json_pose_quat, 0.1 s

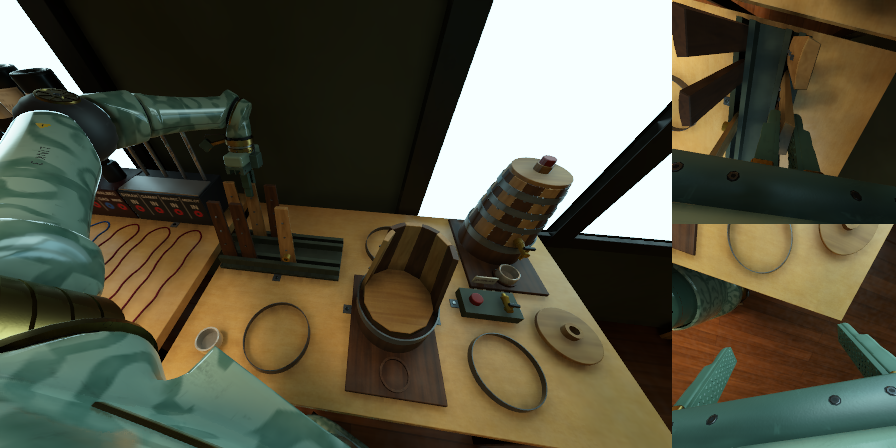R 373 -358 289, 1 0 -100, 81 -59 1, 110. L 487 513 198, -16 -6 -99, 92 37 -17, 10. Base. Head 29 45. Camera 146 39 593, 62 34 -71, 49 -87 0
{"right": {"position": [0.373, -0.358, 0.289], "rotation": [0.003, 0.891, 0.453, 0.004], "gripper": 0.110}, "left": {"position": [0.487, 0.513, 0.198], "rotation": [0.049, -0.559, -0.825, 0.068], "gripper": 0.010}, "base": [0.000, 0.000, 0.000], "head": [0.507, 0.788]}

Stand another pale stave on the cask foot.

{"left": {"position": [0.488, 0.513, 0.204], "rotation": [0.048, -0.559, -0.825, 0.066], "gripper": 0.000}}
